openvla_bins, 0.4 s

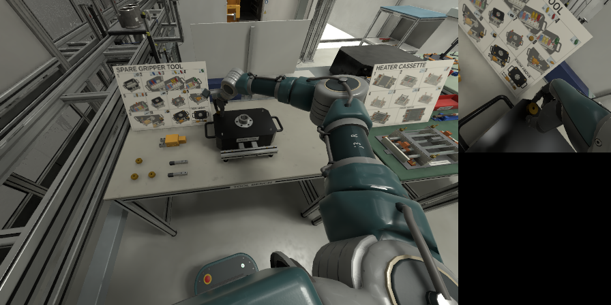R -48 -196 742, -1 61 79, -47 -70 54, 17, tips 14 24 124, 16 68 126, 6 45 69, -10 41 62, -21 40 55. Base. Head -17 52. Camera 1422, 0 -61 -79

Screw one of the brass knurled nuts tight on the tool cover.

128 128 128 128 128 128 9 118 136 127 137 120 127 128 128 128 128 128 128 128 128 128 128 128 128 128 128
